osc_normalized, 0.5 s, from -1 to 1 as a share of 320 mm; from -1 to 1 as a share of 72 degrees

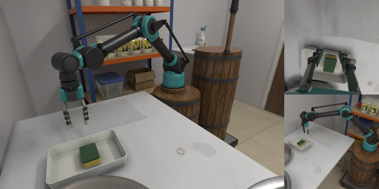R 977 269 113, 0 0 -100, -100 6 0, 52. Camera 1024 942 498, -44 -81 -40, -87 49 -3

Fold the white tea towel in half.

[0.026, -0.447, 0.001, 0.000, 0.000, 0.010, 0.44]
